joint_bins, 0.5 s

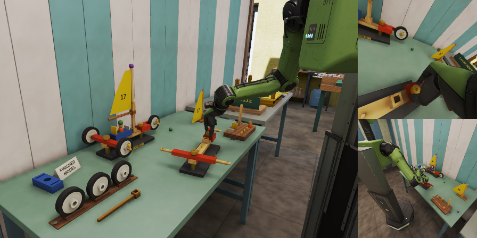R joints -27 41 115 -86 96, 284 -426 100, -3 2 -100, 24 -97 -2, 13, tips 16 28 125, 15 69 126, 7 45 70, -10 41 62. Torso joints 799. Base. Camera 514 595 493, -8 -95 -31, -100 7 3

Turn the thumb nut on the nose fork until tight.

128 128 128 128 128 16 115 134 128 141 123 128 128 128 128 128 128 128 128 128 128 128
